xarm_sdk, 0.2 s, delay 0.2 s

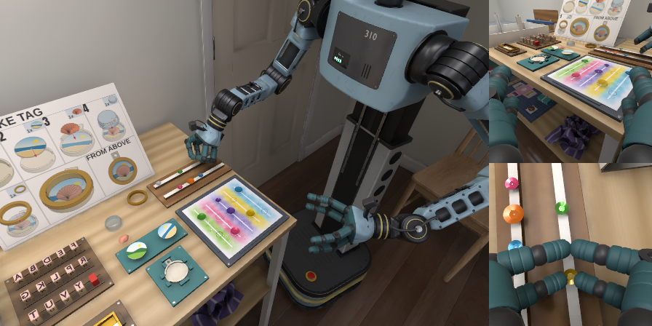R 532 -171 852, 61 8 -79, 14 -99 0, 0, tips 19 -7 108, 19 7 108, -19 11 110, -19 -11 110. L 383 241 924, 82 -57 -7, -57 -82 -2, 112, tips 19 66 131, 19 -66 131, -19 -66 131, -19 66 131. Base. Camera 762 541 1500, -38 -64 -66, -88 48 4
right.set_servo_cartesian([531.8, -171.4, 851.6, 179.9, -38.0, 8.0])
right.set_gripper_position(0)
right.move_thumb(18.6, -6.9, 108.3)
right.move_index(18.6, 7.1, 108.2)
right.move_middle(-18.6, 10.8, 109.6)
right.move_ring(-18.6, -11.0, 109.7)
left.set_servo_cartesian([382.7, 240.9, 924.5, -165.9, -85.8, -48.8])
left.set_gripper_position(850)
left.move_thumb(18.6, 66.1, 131.0)
left.move_index(18.6, -66.1, 131.0)
left.move_middle(-18.6, -66.1, 131.0)
left.move_ring(-18.6, 66.1, 131.0)
base.move(0.0, 0.0, 0.0)

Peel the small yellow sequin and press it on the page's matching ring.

right.set_servo_cartesian([526.4, -133.2, 863.6, 180.1, -37.2, 12.1])
right.move_thumb(18.6, -6.1, 108.4)
right.move_index(18.6, 6.4, 107.3)
right.move_middle(-18.6, 7.6, 107.2)
right.move_ring(-18.6, -7.1, 107.2)
left.set_servo_cartesian([382.6, 240.8, 924.6, -166.3, -85.8, -48.4])
base.move(0.0, 0.1, 0.0)
